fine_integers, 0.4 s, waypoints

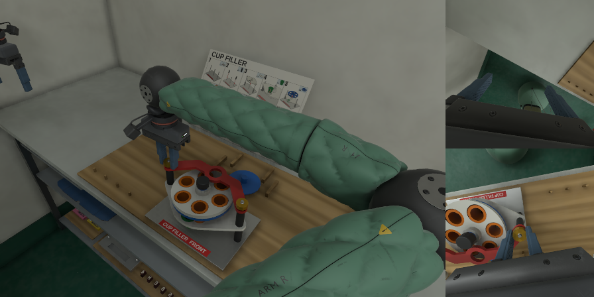R 647 -155 161, 0 0 -100, 21 98 0, 25. L 714 405 237, 0 0 -100, 0 -100 0, 110. Base. Camera 167 -450 647, 75 24 -62, 33 -94 4
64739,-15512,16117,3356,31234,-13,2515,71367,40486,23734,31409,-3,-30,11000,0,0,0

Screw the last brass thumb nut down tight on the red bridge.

64739,-15505,16207,16233,26908,-48,1536,71376,40468,23736,31417,-3,-31,11000,0,1,3
